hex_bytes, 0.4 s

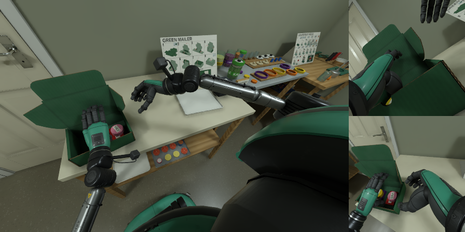R -119 310 327, -61 71 -35, -50 0 87, 60, tips 15 9 125, 21 85 125, 4 85 126, -12 85 121, -27 87 109. L -259 415 293, -33 59 73, 23 80 -55, 96, tips 14 37 105, 21 -130 107, 4 -131 108, -13 -131 105, -31 -125 83. Base. Head -30 42. Camera 483, 5 75 66, 100 -7 0

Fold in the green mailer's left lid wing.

7FE8DB8088008008005F88008008008008008008008008008008008008008008007E977B8BB800800800000800800800800800800800800800800800800800800800711800800800800
